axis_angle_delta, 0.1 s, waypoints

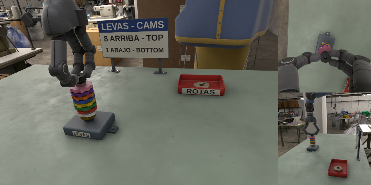R 889 -78 145, -1 0 -100, -88 -48 1, 22, tips 0 -22 158, 15 21 160, -15 23 161. Camera 1140 294 315, -70 -54 -46, -58 81 -8

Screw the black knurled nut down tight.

position: 0.0 0.2 0.0; rotation: 0.00 0.00 -1.00 48.1; gripper: 0.8; thumb: 0.0 0.6 -0.3; index: 0.0 -0.8 -0.4; middle: 0.0 -0.9 -0.4
